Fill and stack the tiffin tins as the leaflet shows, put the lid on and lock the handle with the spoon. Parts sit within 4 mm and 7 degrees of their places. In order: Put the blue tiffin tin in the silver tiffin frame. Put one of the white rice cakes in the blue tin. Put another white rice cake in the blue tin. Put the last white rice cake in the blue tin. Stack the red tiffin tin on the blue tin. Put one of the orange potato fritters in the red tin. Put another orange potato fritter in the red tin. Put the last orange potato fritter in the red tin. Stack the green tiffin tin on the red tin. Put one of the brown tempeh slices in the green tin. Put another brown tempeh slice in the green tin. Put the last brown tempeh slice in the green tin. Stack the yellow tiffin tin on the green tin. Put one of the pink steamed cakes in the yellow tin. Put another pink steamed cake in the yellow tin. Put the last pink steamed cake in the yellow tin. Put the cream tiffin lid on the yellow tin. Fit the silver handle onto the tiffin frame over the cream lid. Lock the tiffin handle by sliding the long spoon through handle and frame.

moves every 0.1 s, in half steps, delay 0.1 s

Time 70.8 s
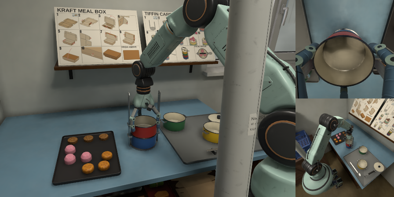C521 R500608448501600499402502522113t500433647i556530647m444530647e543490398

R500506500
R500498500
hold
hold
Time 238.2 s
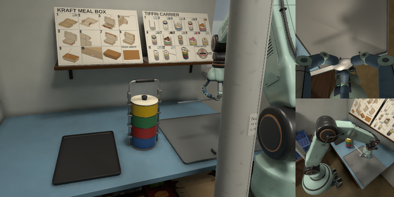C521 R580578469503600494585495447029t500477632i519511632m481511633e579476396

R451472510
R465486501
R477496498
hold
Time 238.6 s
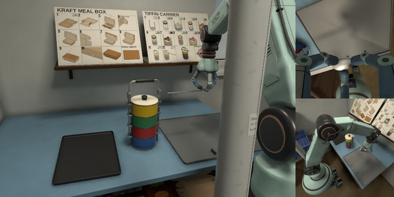C521 R571572471502600494585495447029t500477632i519511632m481511633e577475395

hold
R500500500
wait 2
R494502501
R487504500500498500500
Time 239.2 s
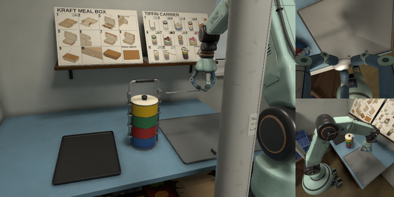C521 R570572471502600494585495447029t500477632i519511632m481511633e576476396

R482504500
R479502499499498498500
R482502500
R486502498
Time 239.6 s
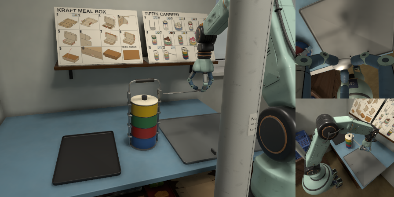C521 R566573470503600493586494449029t500477632i519511632m481511633e575476396

hold
R497498499
hold
R500500500
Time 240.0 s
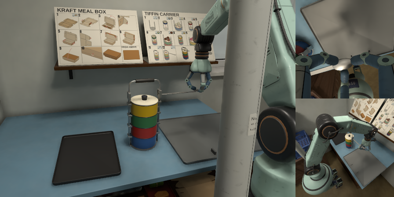C521 R565573470503600493586494449029t500477632i519511632m481511633e574476396

hold
R503496496500502500500
R506494495500504500500
R511494499
R512498503
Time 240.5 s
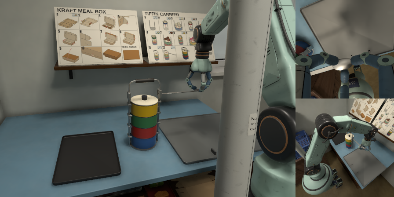C521 R566572469503600493585494447029t500477632i519511632m481511633e575475395

R508500503
hold
hold
hold
R497500499
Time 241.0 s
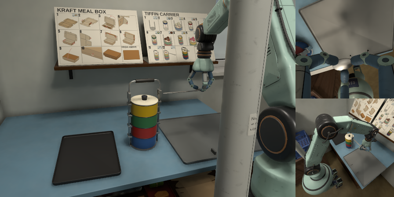C521 R567572470503600493585494447029t500477632i519511632m481511633e575475395

R495500498500502500500
R493500499
R492500497
R492500497
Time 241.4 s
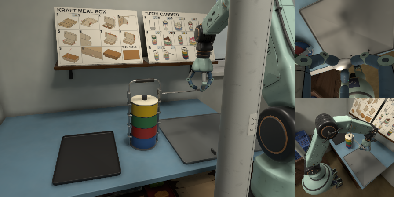C521 R566572470503600493584494446029t500477632i519511632m481511633e575475395

R492498497
R492500497
R492500497
R492500497
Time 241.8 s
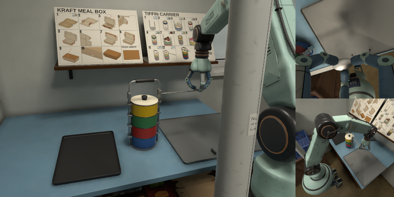C521 R564572469503600493584494446029t500477632i519511632m481511633e574475395

R492500497
R492500497
R492500497
R495500498
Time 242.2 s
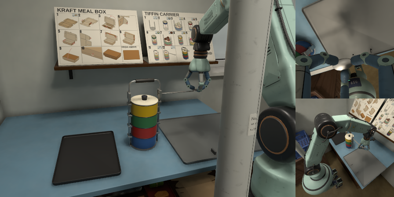C521 R562572468503600493584494446029t500477632i519511632m481511633e574475394

R497500499
hold
hold
R490500498
R478500495
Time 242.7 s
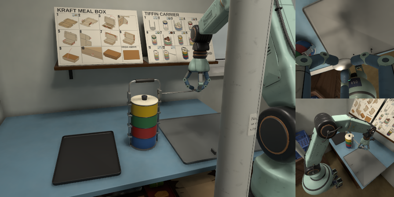C521 R562572468503600493584494446029t500477632i519511632m481511633e573475394

R462500489
R448500485
R441500483
R439498483
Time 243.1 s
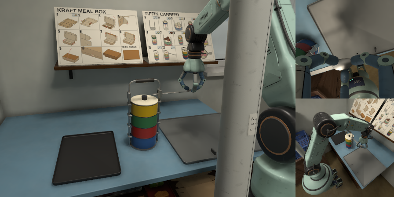C521 R553572465503600493584494446029t500477632i519511632m481511633e570475393

R448498485
R459500488
R480500494
R492500497
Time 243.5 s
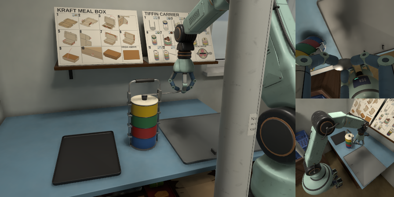C521 R542572462503600493584494446029t500477632i519511632m481511633e567475392

hold
hold
R493500499500498500500
R485498496
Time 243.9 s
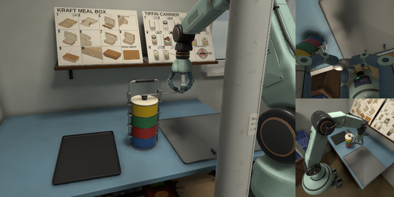C521 R542572462503600493584494446029t500477632i519511632m481511633e567475392

R474498492
R467500491
R467500491
R474500492
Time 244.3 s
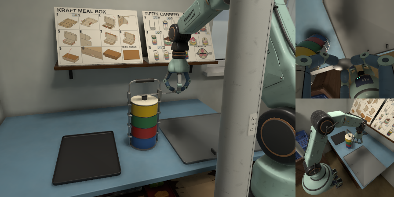C521 R536572460503600493585494447029t500477632i519511632m481511633e564475391

R484500494
hold
hold
hold
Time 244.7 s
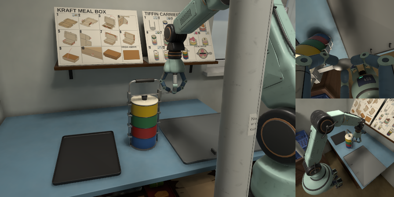C521 R533572459503600493585494447029t500477632i519511632m481511633e564475391

hold
R498500496
R496500495500502500500
R492500497
R490500498
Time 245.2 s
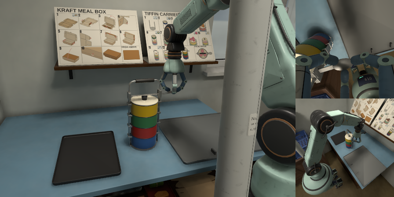C521 R532572459503600493584494446029t500477632i519511632m481511633e563475391

R490500498
R492500497
R492500497
R489500496
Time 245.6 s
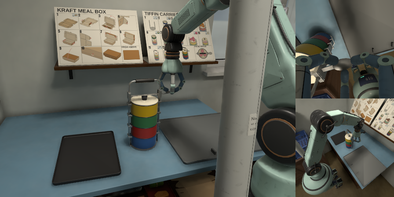C521 R530572458503600493584494446029t500477632i519511632m481511633e563475391

R489500496
R489500496
R488500497
R488500497
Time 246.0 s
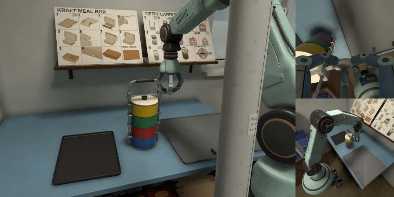C521 R528572457503600493584494446029t500477632i519511632m481511633e562475391

R489500496
R492500497
hold
hold
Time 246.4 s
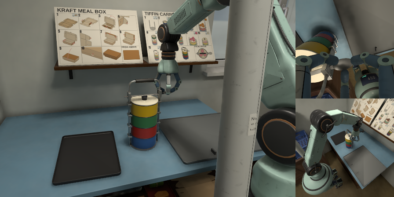C521 R526572457503600493584494446029t500477632i519511632m481511633e561475391

hold
Rt500501500i499500500m501499500
Rt500499500i499500500m501500500
Rt500498500i502501500m498501500
Rt500495500i504502500m496502500
Rt500493500i508505500m491505499
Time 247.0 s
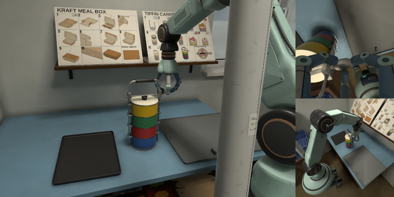C521 R526572457503600493584494446032t500475632i521512632m480512633e561475391

Ri506504500m493504499
R500502500
hold
hold
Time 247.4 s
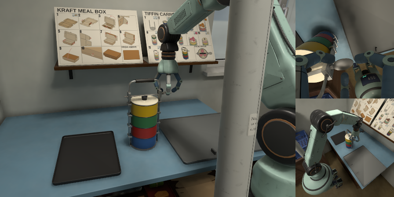C521 R526573457503600493584494446046t500469632i527515632m473516632e561475391

hold
R500496500
R500488500
R504476503
R511462504
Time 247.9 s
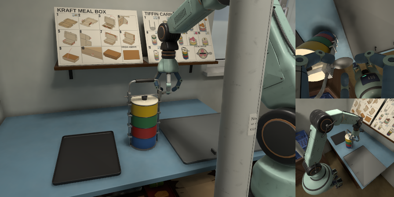C521 R526570457503600493584494446046t500469632i527515632m473516632e561475390

R528448509
R554436516
R572434521
R583434525
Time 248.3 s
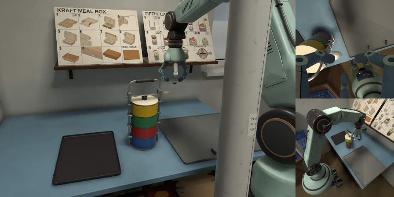C521 R537557460503600493584494446046t500469632i527515632m473516632e567472387

R576444524
R557460517
R534476511
R512490503
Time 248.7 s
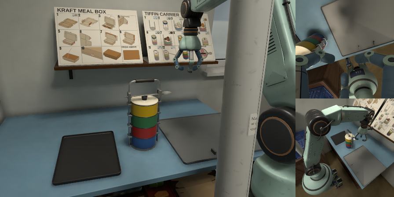C521 R550548464503600493584494446046t500469632i527515632m473516632e571470386

hold
R500502500
hold
hold
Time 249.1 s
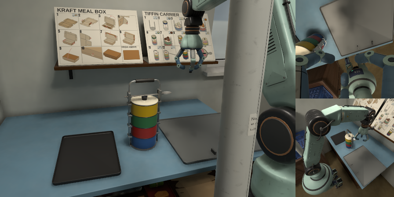C521 R550548464503600493584494446046t500469632i527515632m473516632e571470386

hold
hold
hold
hold
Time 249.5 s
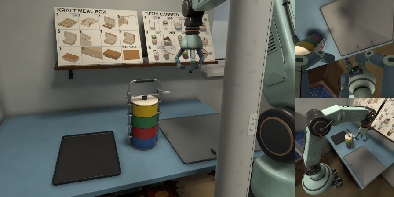C521 R550548464503600493584494446046t500469632i527515632m473516632e571470386

hold
hold
hold
hold
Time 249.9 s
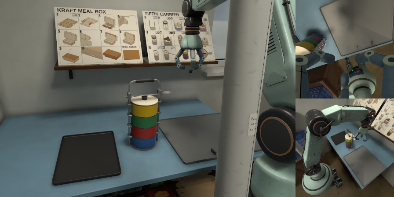C521 R550548464503600493584494446046t500469632i527515632m473516632e571470386

done
